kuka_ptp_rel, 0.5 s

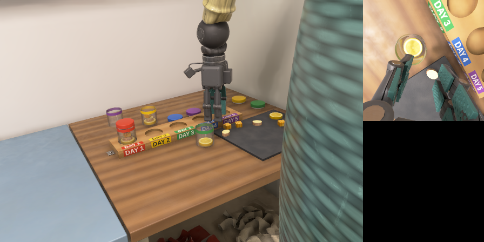R joints 142 0 -4 117 5 -24 -41, 653 -259 95, 1 0 -100, 54 -84 1, 45. Torso joints 660. Base. Camera 16 326 447, 74 -54 -40, -61 -79 -8

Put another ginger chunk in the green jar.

PTP_REL {A1 -0.60, A2 8.90, A3 -6.53, A4 -0.42, A5 -6.11, A6 1.34, A7 -10.60}
GRIP(37.1)
